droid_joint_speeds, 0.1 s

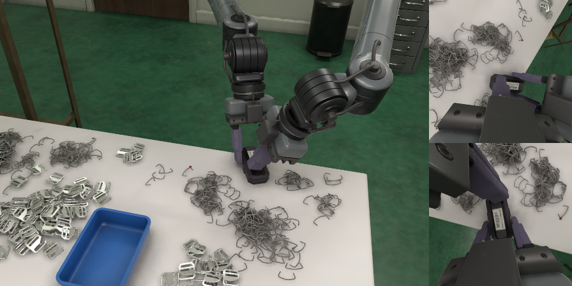R joints 8 -5 -27 79 5 -63 -3, 518 -6 20, 39 18 -91, 42 -91 0, 47. L joints 44 -8 4 27 -54 -67 -8, 575 12 52, -9 -45 -89, -87 -40 29, 0. Torso joints 486. Base. Camera 1202 76 613, -75 -18 -63, -24 97 1

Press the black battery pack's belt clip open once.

[0.00, 0.00, 0.00, 0.00, 0.00, 0.00, 0.00, 0.60, 0.05, 0.00, -0.04, -0.21, 0.23, 0.13, -0.23, 1.00, 0.000, 0.000, 0.000, 0.00]
